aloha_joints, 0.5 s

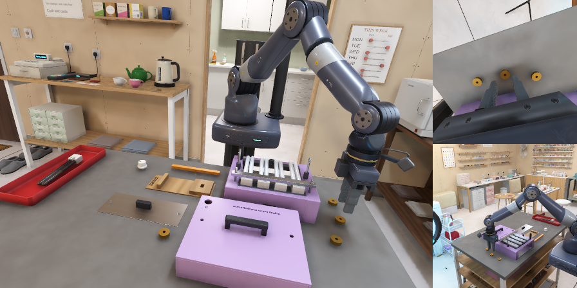R joints -35 60 61 0 59 -56, 529 327 934, 0 0 -100, 100 1 0, 34. Torso joints 591. Base. Camera 1094 84 1290, -91 -16 -39, -20 98 6
[-0.608, 1.039, 1.071, -0.002, 1.035, -0.970, 0.31, 0.591, 0.000, 0.000, 0.000]

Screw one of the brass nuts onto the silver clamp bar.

[-0.606, 1.076, 1.073, -0.002, 0.996, -0.972, 0.31, 0.591, 0.000, 0.000, 0.000]
